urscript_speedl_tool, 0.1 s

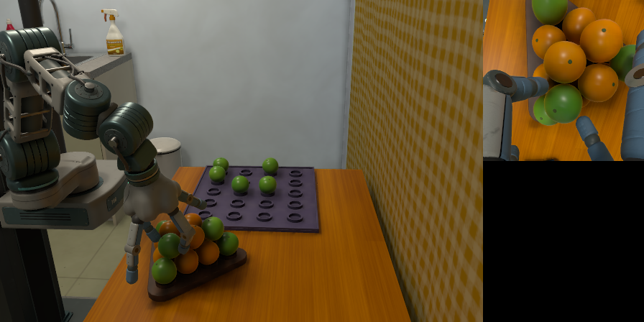R -161 483 788, 15 97 21, 82 0 -58, 55, tips 0 -37 157, 111 0 149, 0 36 157, -103 0 153. Base. Camera 580, -1 37 93, 100 3 0

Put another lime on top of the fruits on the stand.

speedl(in_tool([0.000, 0.000, 0.000, 0.00, 0.00, 0.00]), a=5)
rq_move(163)
set_thumb([0.000, 0.000, 0.000])
set_index([0.018, 0.000, -0.019])
set_middle([0.000, 0.000, 0.000])
set_ring([-0.023, 0.000, -0.006])
set_base([0.000, 0.000, 0.00])
